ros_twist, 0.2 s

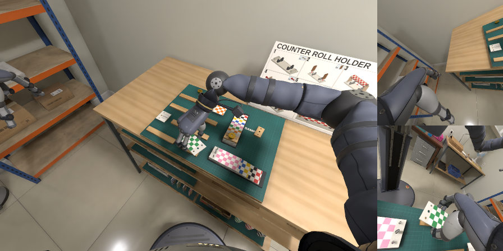R 430 -33 89, -2 2 -100, -57 82 2, 51, tips 15 14 125, 24 80 125, 7 80 125, -10 41 58, -21 40 52. L 449 414 270, 0 0 -100, -100 0 0, 96, tips 15 12 123, 23 -106 124, 6 -106 125, -10 -40 67, -21 -39 60. Base. Head -3 51. Camera 127 -3 559, 63 -4 -78, -6 -100 0

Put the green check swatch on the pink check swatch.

right_twist: {linear: {x: -0.024, y: -0.076, z: 0.005}, angular: {x: 0.00, y: -0.01, z: -1.81}}
right_gripper: {position: 0.037}
right_thumb: {thumb_x: 0.000, thumb_y: 0.000, thumb_z: 0.000}
right_index: {index_x: 0.000, index_y: 0.000, index_z: 0.000}
right_middle: {middle_x: 0.000, middle_y: 0.000, middle_z: 0.000}
right_ring: {ring_x: 0.000, ring_y: 0.000, ring_z: 0.000}
right_little: {little_x: -0.002, little_y: 0.005, little_z: -0.005}
left_twist: {linear: {x: 0.000, y: 0.000, z: 0.000}, angular: {x: 0.00, y: 0.00, z: 0.00}}
left_gripper: {position: 0.096}
left_thumb: {thumb_x: 0.000, thumb_y: 0.000, thumb_z: 0.000}
left_index: {index_x: 0.000, index_y: 0.000, index_z: 0.000}
left_middle: {middle_x: 0.000, middle_y: 0.000, middle_z: 0.000}
left_ring: {ring_x: 0.000, ring_y: 0.000, ring_z: 0.000}
left_little: {little_x: 0.000, little_y: 0.000, little_z: 0.000}
cmd_vel: {linear: {x: 0.000, y: 0.000}, angular: {z: 0.00}}
head: {pan: 0.00, tilt: 0.00}
